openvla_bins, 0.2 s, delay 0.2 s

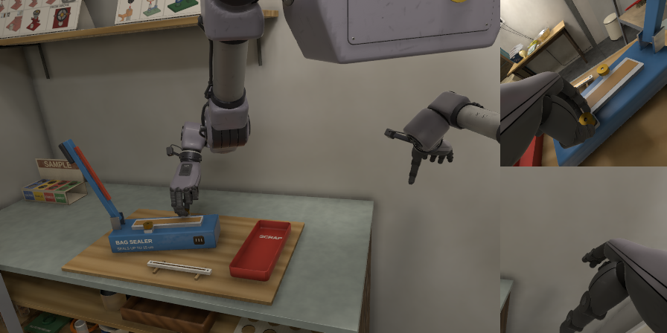R 470 5 1025, 10 76 64, 65 -54 53, 96, tips 15 -12 123, 26 105 124, 5 106 125, -16 106 122, -40 102 103. L -191 125 1085, 9 93 34, 24 -35 90, 18, tips 16 -30 124, 22 -63 125, 5 -62 125, -12 -43 56, -28 -40 51. Base. Camera 570, -9 -94 -34

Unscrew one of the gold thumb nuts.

128 128 128 128 128 128 255 128 128 128 128 128 128 128 128 128 128 128 128 128 128 128 127 128 128 128 127 128 8 127 128 128 128 128 128 128 128 128 128 128 128 128 128 128 128 128 128
